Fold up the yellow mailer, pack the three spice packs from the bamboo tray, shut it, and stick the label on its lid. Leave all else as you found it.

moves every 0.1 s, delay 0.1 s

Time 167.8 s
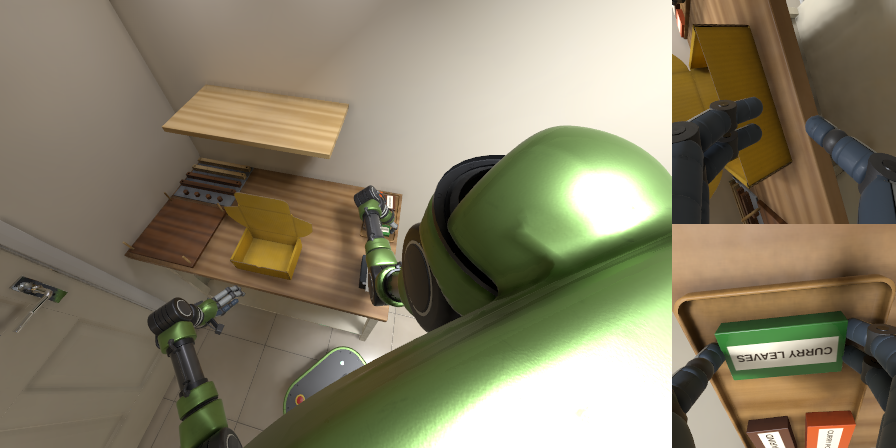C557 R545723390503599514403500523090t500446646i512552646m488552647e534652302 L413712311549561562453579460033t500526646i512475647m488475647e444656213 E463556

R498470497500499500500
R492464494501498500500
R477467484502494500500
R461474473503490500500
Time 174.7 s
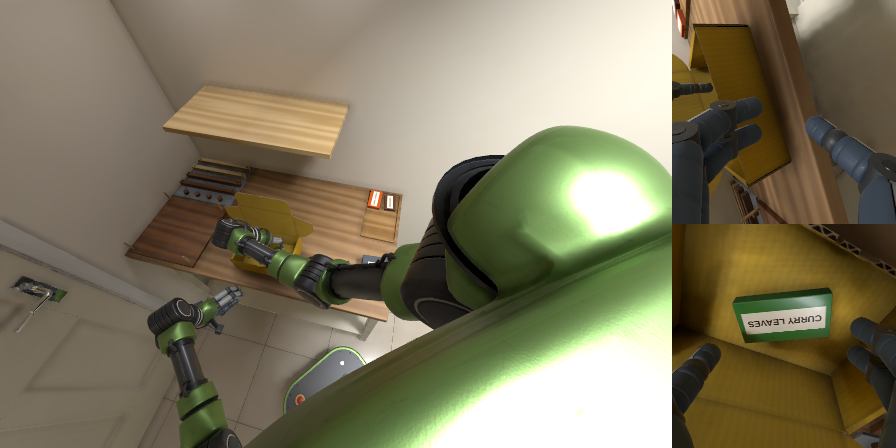C557 R432709357497598520405503469100t500441645i512558646m488558646e492641299 L414711311549561562453579460033t500526646i512475647m488475647e445656213 E463556

R515473498511509509500
R521484498510513514500
R524489498510514516500
R524492497510515516500
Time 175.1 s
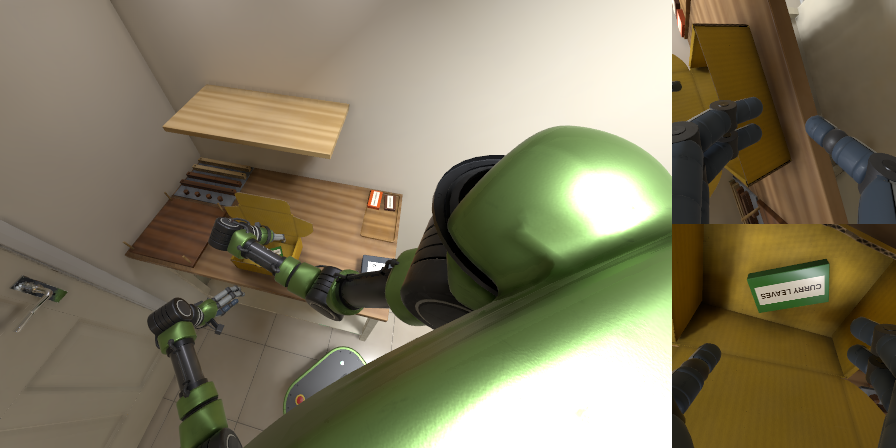C557 R436698357491594533403499478100t500441645i512558646m488558646e500647293 L414712311549561562453579460033t500526646i512475647m488475647e445656213 E463556

R524492496509515516500
R524491496509516516500
R525491495508516516500
R525490495508517516500
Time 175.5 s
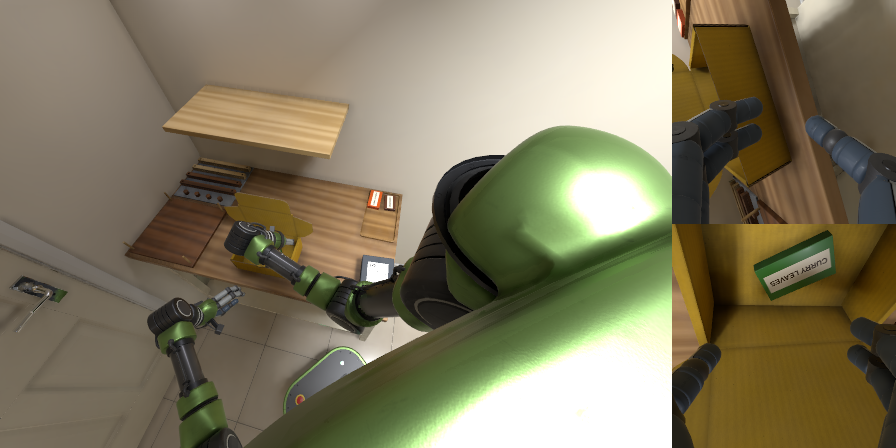C557 R444695357480587546402481494100t500441645i512558646m488558646e512652287 L414711311549561562453579460033t500526646i512475647m488475647e445656213 E463556

R525490494507517516500
R525489494507518515500
R525489494507518515500
R525489494506519514500
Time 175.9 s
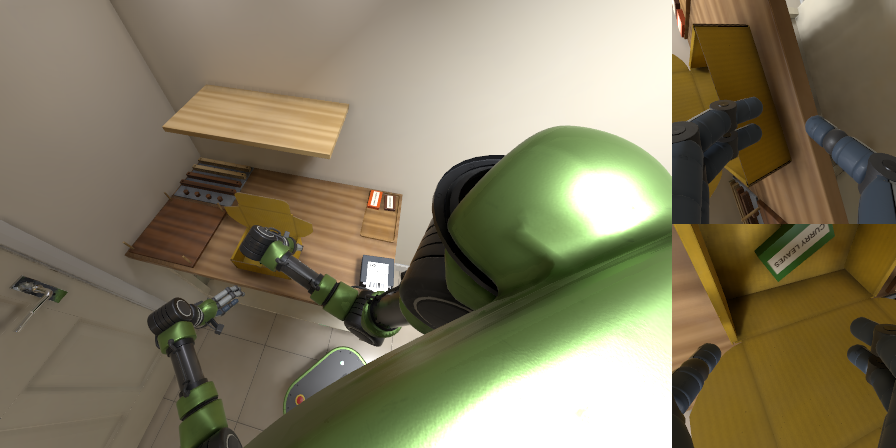C557 R452692355475578557408462511100t500441645i512558646m488558646e523655282 L413712311549561562453579460033t500526646i512475647m488475647e445656213 E463556

R525488494506519514500
R525488494506519514500
R525488495505519513500
R525489496505520513500
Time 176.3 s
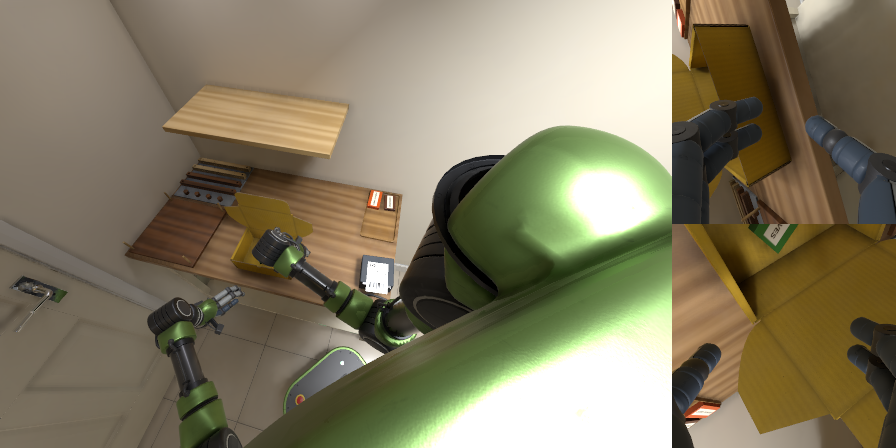C557 R460688354477569568420446528100t500441645i512558646m488558646e531656277 L413712311549561562453579460033t500526646i512475647m488475647e445656213 E463556

R524489497504520513500
R524490497504520513500
R524490498504521512500
R524492500503521512500
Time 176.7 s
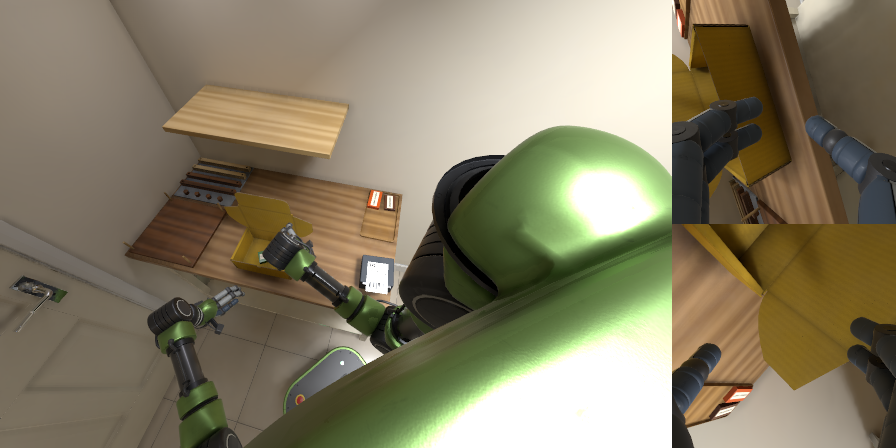C557 R469684353485562577441432543100t500441645i512558646m488558646e539657272 L413712311549561562453579460033t500526646i512475647m488475647e444656213 E463556

R524493501503521512500
R524494503503521512500
R522495504502520511500
R516497503501514508500
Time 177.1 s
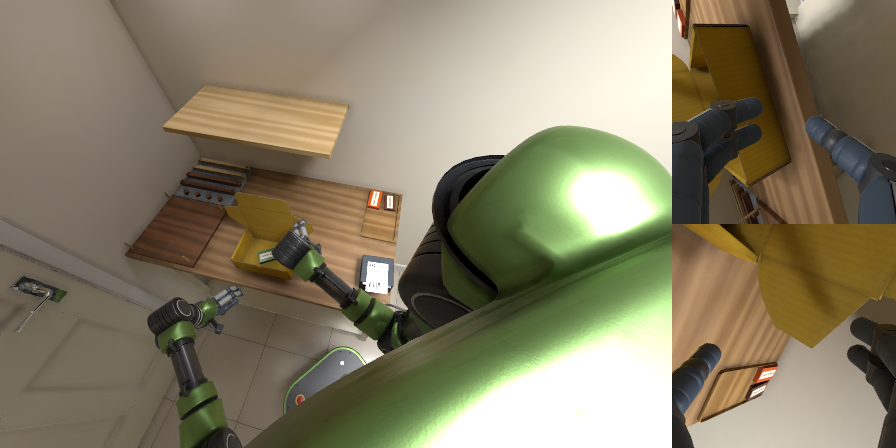C557 R477681354495558581460424552100t500441645i512558646m488558646e541657270 L413712311549561562453579460033t500526646i512475647m488475647e444656213 E463556

hold
hold
hold
hold
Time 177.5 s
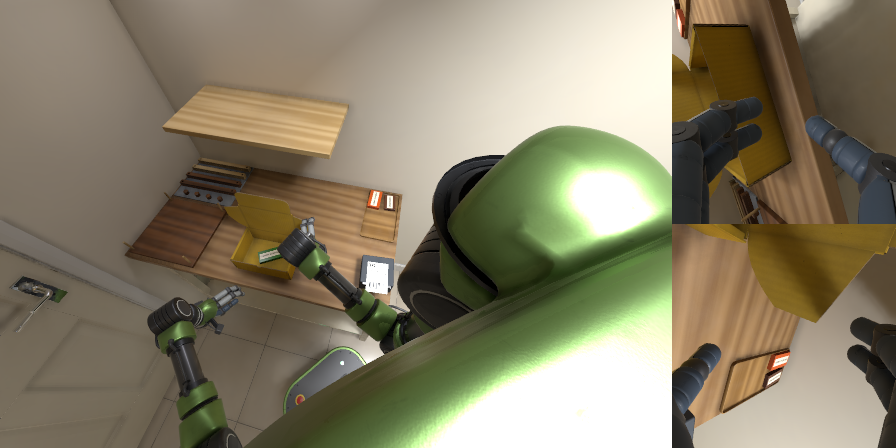C557 R481681355501558582472422556100t500441645i512558646m488558646e542656269 L413712311549561562453579460033t500526646i512475647m488475647e444656213 E463556

R508498502501507504500
R515498505502514507500
R521499508502520510500
R522500510501521511500
R523501511501522512500
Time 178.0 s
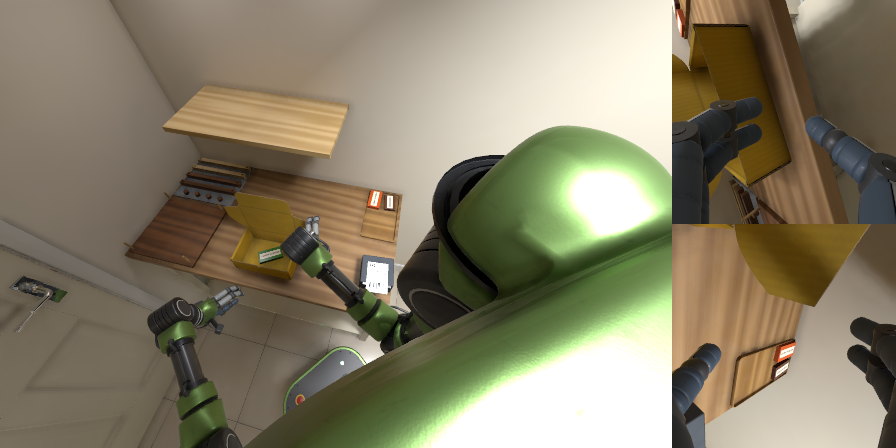C557 R486680357509557582488419557100t500441645i512558646m488558646e543656269 L413711311549561562453579460033t500526646i512475647m488475647e444656213 E463556

R523502512501521512500
R522502512501521511500
R522503512501521511500
R522503513501522511500
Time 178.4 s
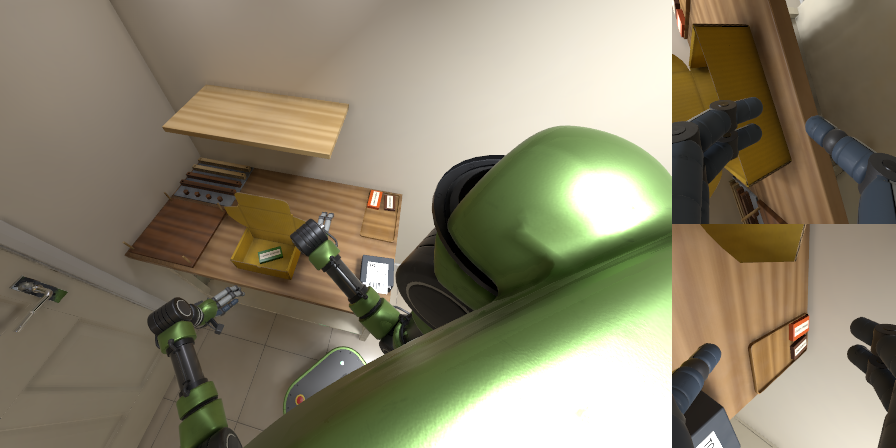C557 R492681361520558579511419557100t500441645i512558646m488558646e542656268 L413712311549561562453579460033t500526646i512475647m488475647e444656213 E463556

R522504514501522511500
R522504515501522511500
R522505515501521511500
R522506515500521511500
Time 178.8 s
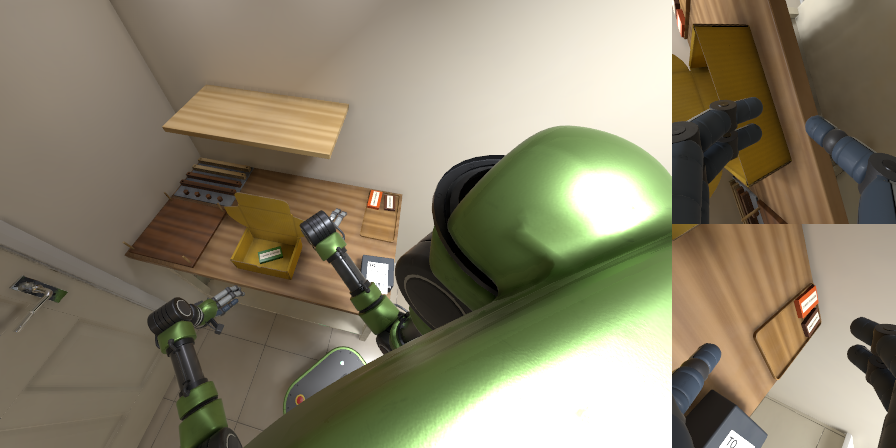C557 R501683367533562571538422549100t500441645i512558646m488558646e540657269 L413712311549561562453579460033t500526646i512475647m488475647e444656213 E463556

R522506516500521511500
R522506517501522511500
R522506517501522511500
R522507517501522511500
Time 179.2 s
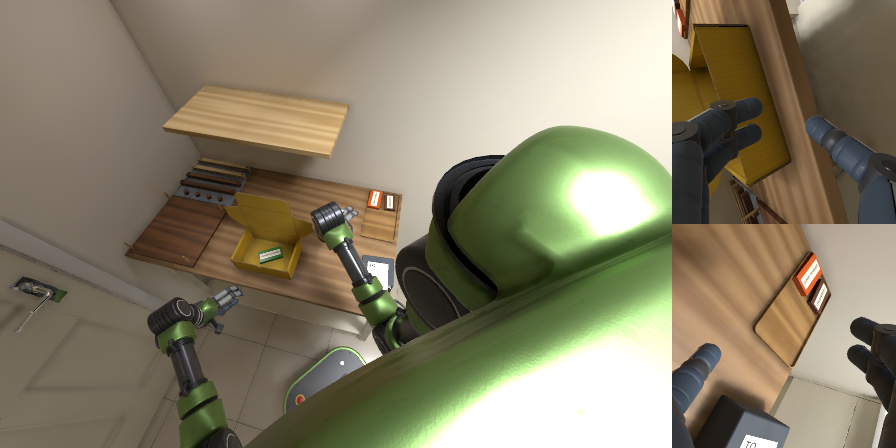C557 R507685372541566563557427539100t500441645i512558646m488558646e538657272 L413711311549561562453579460033t500526646i512475647m488475647e444656213 E463556

R522507517500521511500
R523507517500521511500
R523507517500521511500
R522507517501521511500
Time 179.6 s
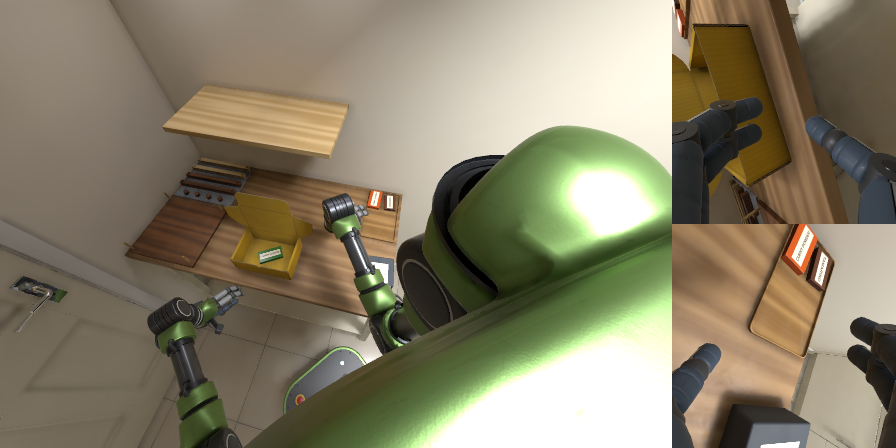C557 R515688378547572552574436522100t500441645i512558646m488558646e536657276 L413712311549561562453579460033t500526646i512475647m488475647e444656213 E463556

R522507517501522511500
R522507518501522511500
R523507518500521512500
R523508518500521511500
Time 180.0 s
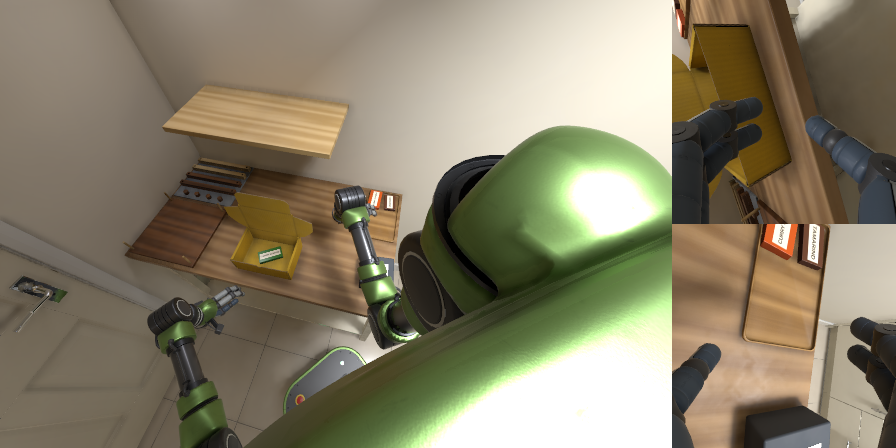C557 R522691384549578540585447501100t500441645i512558646m488558646e535656281 L413711311549561562453579460033t500526646i512475647m488475647e444656213 E463556

R523508518500521511500
R522508518501522511500
R523508518501522511500
R523507517501521511500
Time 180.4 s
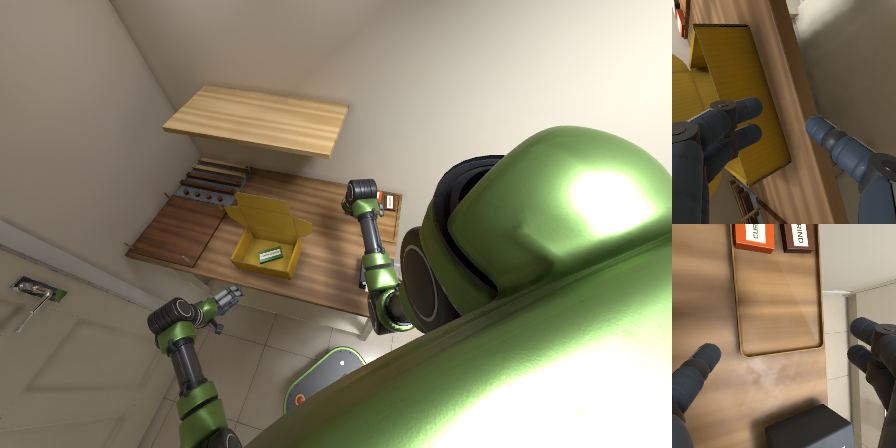C557 R530694390546584527588458479100t500441645i512558646m488558646e534656288 L413712311549561562453579460033t500526646i512475647m488475647e444656213 E463556

R523508517500521511500
R523508518501521511500
R523508518501521511500
R523508517501521511500
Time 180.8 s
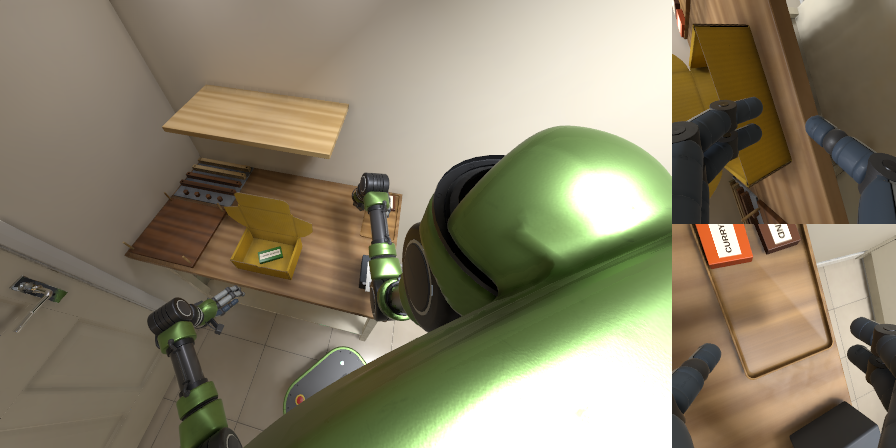C557 R537697396540590516585470457100t500441645i512558646m488558646e536654294 L413711311549561562453579460033t500526646i512475647m488475647e444656213 E463556

R523507517500521511500
R523508517500522512500
R523508518501522512500
R523508517501521511500
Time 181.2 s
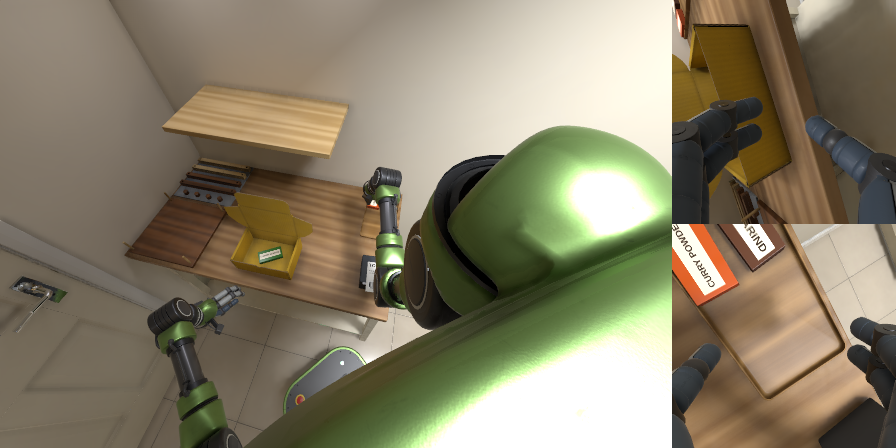C557 R546701403529596506573482434100t500441645i512558646m488558646e539652303 L413711311549561562453579460033t500526646i512475647m488475647e444656213 E463556

R523508517501521511500
R523507517501521511500
R523508517501521511500
R523508517500521511500
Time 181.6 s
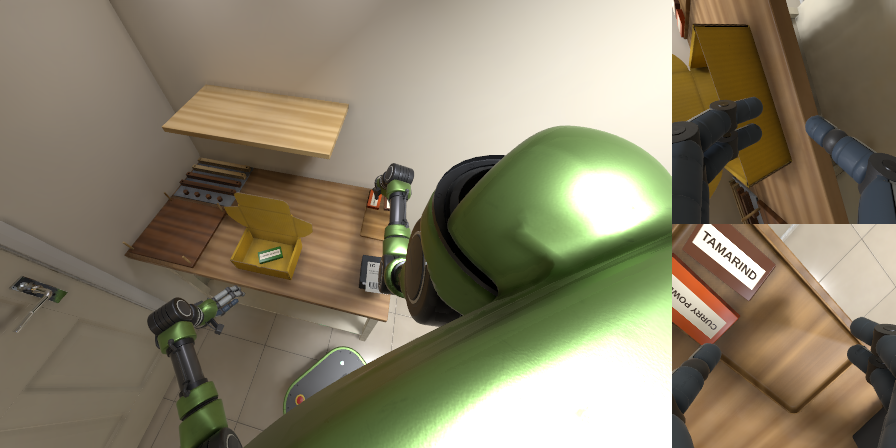C557 R552704409518598501558490419100t500441645i512558646m488558646e541650308 L413711311549561562453579460033t500526646i512475647m488475647e444656213 E463556

R524507517500521511500
R523507516501522511500
R523507515501522511500
R523508515501522511500
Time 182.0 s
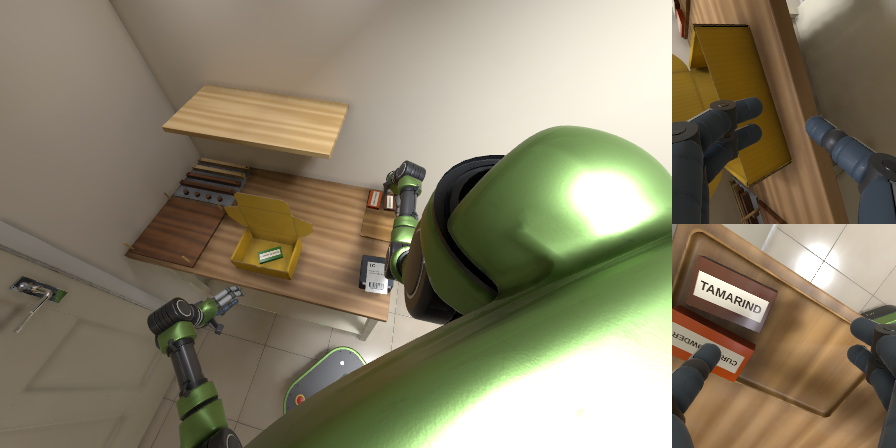C557 R560707415505600497536496407100t500441645i512558646m488558646e546646315 L413711311549561562453579460033t500526646i512475647m488475647e444656213 E463556

R523507515501521511500
R522507515501521511500
R523507515501521511500
R522507515501521511500
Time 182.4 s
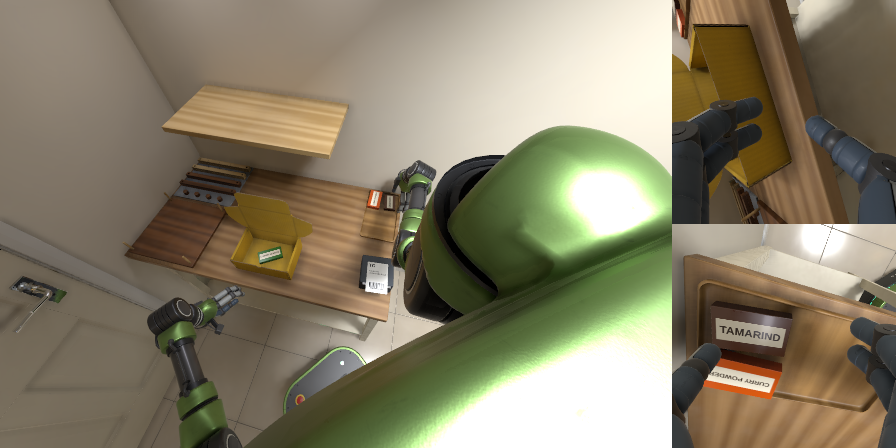C557 R567710421491600498512500401100t500441645i512558646m488558646e551642322 L413711310549561562453579460033t500526646i512475647m488475647e444656213 E463556

R521506513501520510500
R514504509501514507500
hold
R502499500500503501500
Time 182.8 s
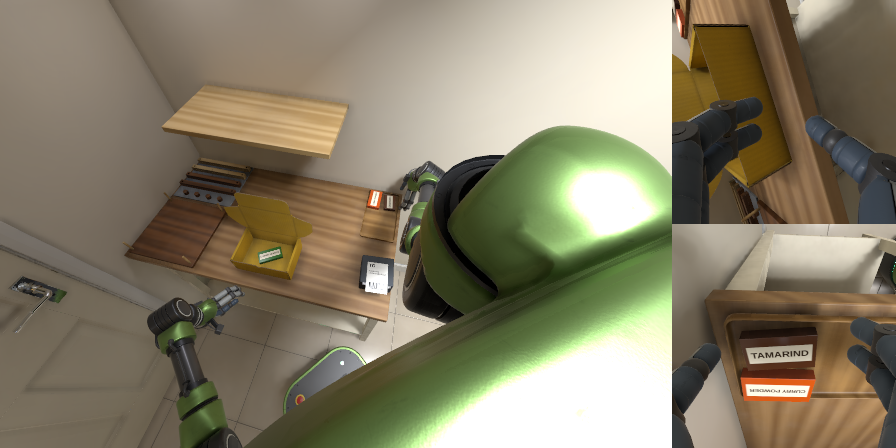C557 R574712426478598502489500401100t500441645i512558646m488558646e556637328 L413711310549561562453578460033t500526646i512475647m488475647e444656212 E463556

hold
hold
hold
R490502501t500504501i500497501m500497501
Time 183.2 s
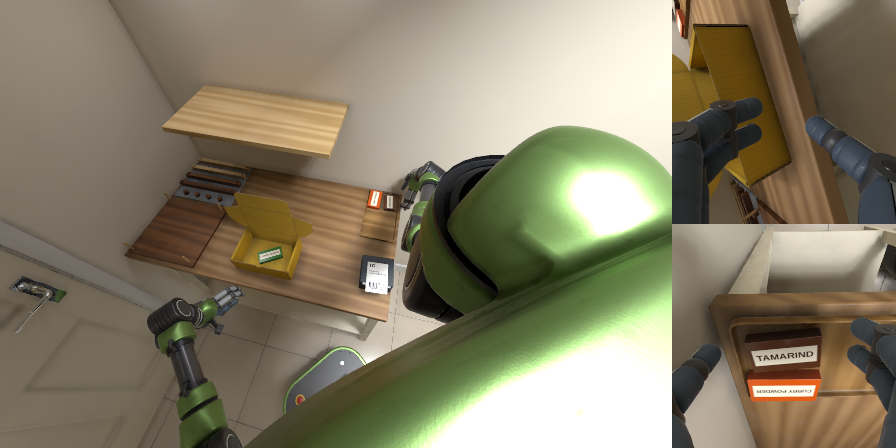C557 R574712426478597503486500401100t500441645i512558646m488558646e557636328 L413711310549561562453579460033t500526646i512475647m488475647e444656213 E463556

R481506503t500512501i500491501m500491501
R472509505t500505501i500496501m500496501
R470510506t500512500i500490500m500490500
R474511504t500496499i500502499m500503499
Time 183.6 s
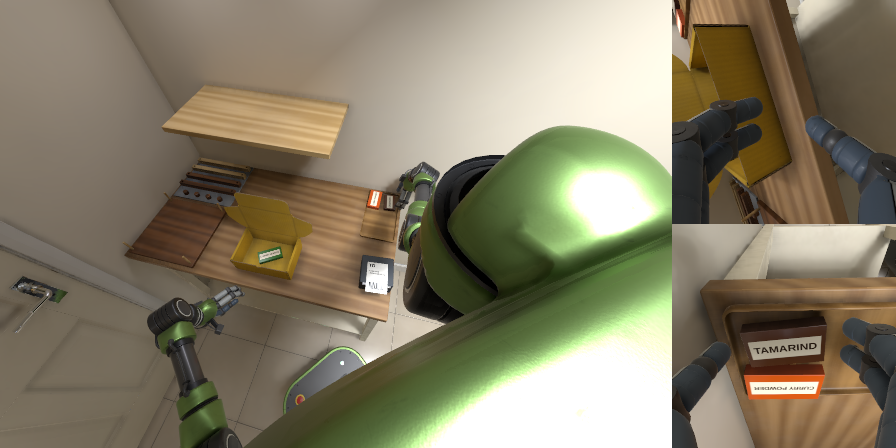C557 R568715428478597503486499401087t500448646i512553647m488552647e554636329 L413711310549561562453578460033t500526646i512475647m488475647e444656213 E463556

R482511502t500495499m500503499
R490512499
R496510496i500503500
R498508493
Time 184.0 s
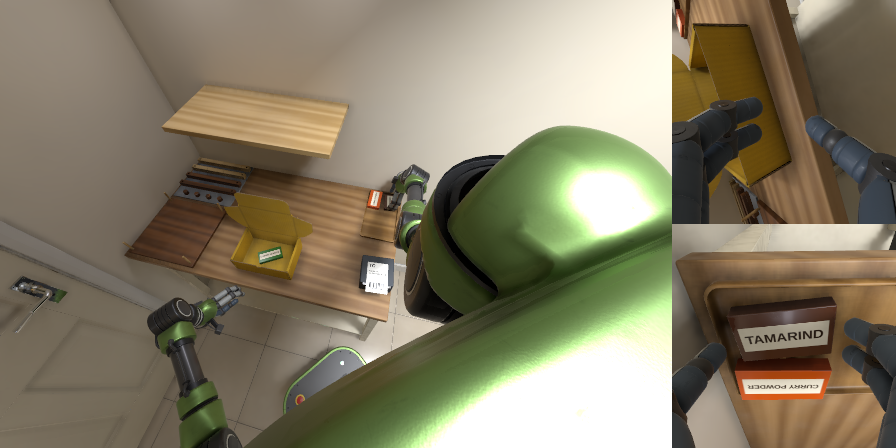C557 R562720429478597503486500401092t500445645i512554646m488554646e552635331 L413711310549561562453578460033t500526646i512475647m488475647e444656212 E463556

R499506491
R499506492
R499507495
hold
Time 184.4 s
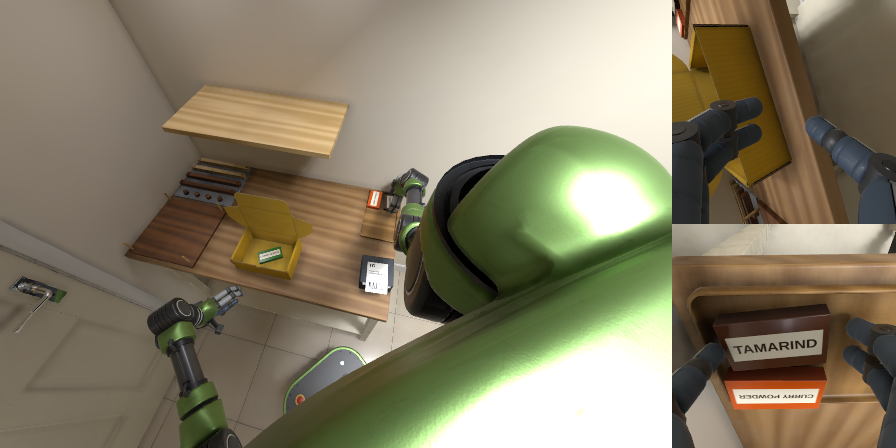C557 R562722427478597503486500401094t500444645i512555647m488554646e552636329 L413711310549561562453579460033t500526646i512475647m488475647e444656213 E463556

hold
R500500499
hold
hold
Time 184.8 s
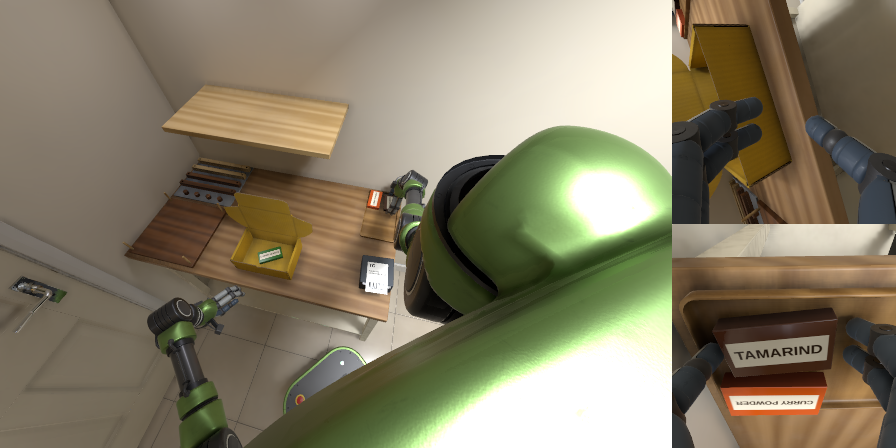C557 R562724426478597503486500401094t500444645i512555647m488554646e552636330 L413711310549561562453578460033t500526646i512475647m488475647e444656212 E463556

hold
hold
hold
R499498498
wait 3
Rt500505500i500496500m500495500
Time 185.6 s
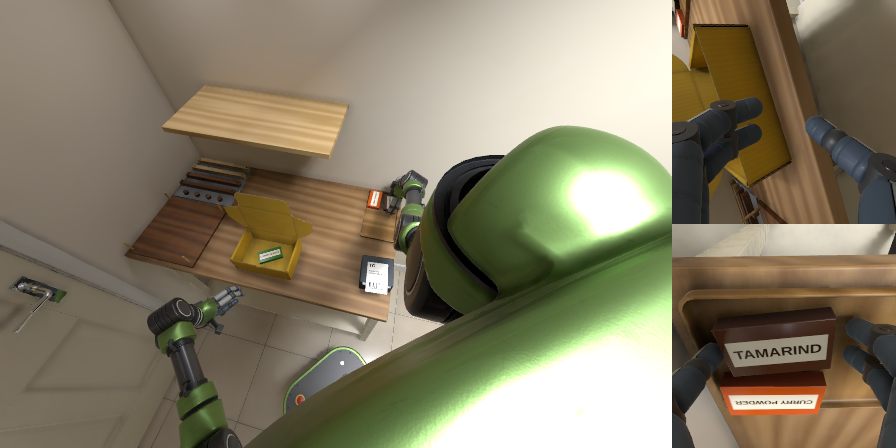C557 R562723426478597503486500401094t500444645i512555647m488554646e551636329 L413711310549561562453578460033t500526646i512475647m488475647e444656213 E463556

Rt500506500i500495500
Ri500495500m500494500
Rt500506500i500495500m500494500
Rt500506500i500495500m500494500
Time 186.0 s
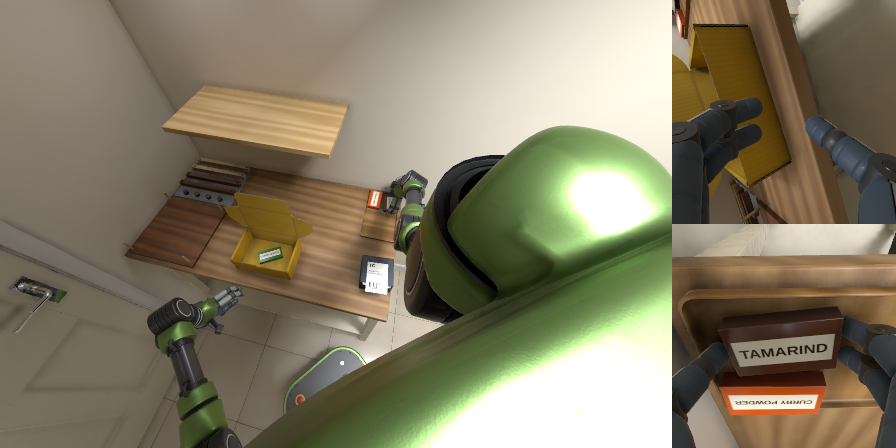C557 R562723426478597503486500401084t500449645i512551647m488550646e551636329 L413711310549561562453578460033t500526646i512475647m488475647e444656212 E463556

Rt500501500i500495500m500499500
Rt500502500i500499500m500498500
Rt500506500i500496500m500495500
Rt500511500i500494500m500493500
Rt500511500i500493500m500492500
Rt500511500i500492500m500491500
hold
Rm500490500
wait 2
R500489498
R499479498
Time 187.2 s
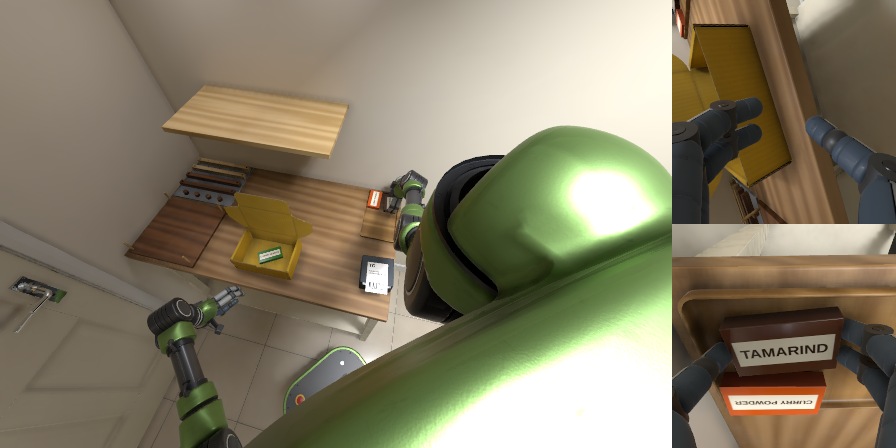C557 R561723426478597503486500401080t500451645i512548646m488548646e551637329 L413711310549561562453578460033t500526646i512475647m488475647e444656212 E463556

R498469497500498499500
R496464495500495497500
R491469491500490494500
R486477486499484491500
